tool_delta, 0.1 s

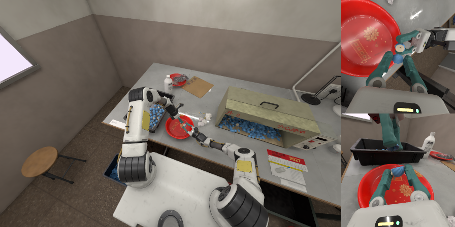R 122 805 480, -71 -1 70, 64 -40 65, 27. L 80 755 498, 54 82 -20, 32 -42 -85, 23. Camera 1676, 0 80 60, 100 0 0

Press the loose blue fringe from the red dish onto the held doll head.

R500500500500500500473 L500500500500500500494
